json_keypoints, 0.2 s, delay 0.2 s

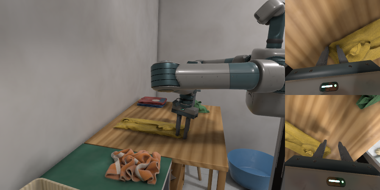R 437 -160 851, 5 11 -99, -92 -37 -9, 51. L 439 64 774, 7 -3 -100, 93 -37 8, 34. Base. Camera 334 1135 1254, 28 -93 -24, -96 -29 1
{"right": {"points": [431.3, -172.7, 970.6, 469.9, -146.7, 854.5, 404.7, -172.8, 848.4]}, "left": {"points": [430.2, 67.6, 894.0, 463.9, 54.2, 776.5, 413.9, 74.2, 772.3]}, "base": [0.0, 0.0, 0.000]}

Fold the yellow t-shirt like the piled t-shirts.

{"right": {"points": [431.7, -172.9, 970.6, 470.2, -146.9, 854.4, 405.0, -173.0, 848.4]}, "left": {"points": [433.2, 66.7, 892.3, 467.2, 53.4, 774.9, 417.1, 73.5, 770.5]}, "base": [0.0, 0.1, 0.000]}
